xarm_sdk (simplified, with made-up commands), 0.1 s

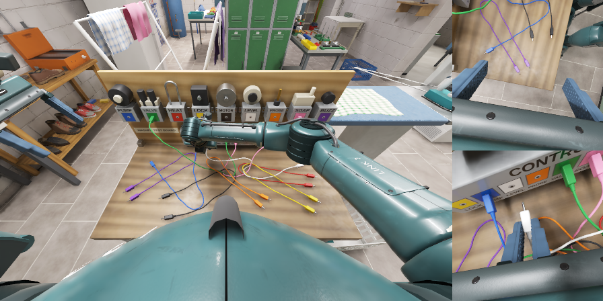R 543 82 103, 49 -7 -87, -12 -99 2, 12. L 380 403 326, 0 -44 -90, -100 0 0, 110. Base. Head 0 49. Camera 107 0 575, 66 0 -75, 0 -100 0
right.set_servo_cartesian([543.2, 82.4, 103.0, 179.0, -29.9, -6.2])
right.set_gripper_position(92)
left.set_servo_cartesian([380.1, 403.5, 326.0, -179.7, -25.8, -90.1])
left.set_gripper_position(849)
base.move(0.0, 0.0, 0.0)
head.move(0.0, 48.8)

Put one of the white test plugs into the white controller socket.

right.set_servo_cartesian([559.0, 84.8, 90.9, 179.6, -30.4, -1.5])
right.set_gripper_position(1)
